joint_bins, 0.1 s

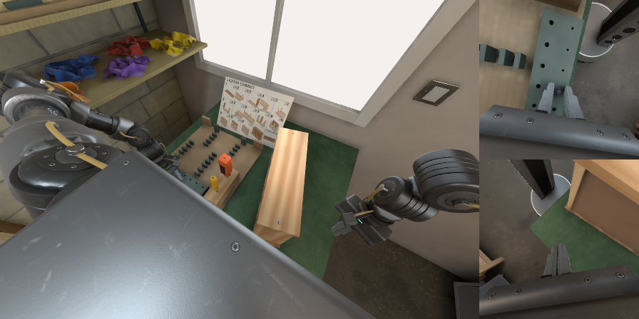R joints 93 28 -104 128 -70 6 37, 355 -149 243, -22 12 -97, 47 88 0, 0. L joints 62 86 -118 108 -31 0 15, 242 491 62, 1 -30 -95, -100 -3 0, 21. Torso joints 878. Base. Head 34 55. Camera 110 41 763, 47 32 -82, 56 -83 0

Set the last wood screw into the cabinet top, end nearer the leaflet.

128 128 128 128 128 128 128 12 128 128 128 128 128 128 128 0 128 128 128 128 128 128
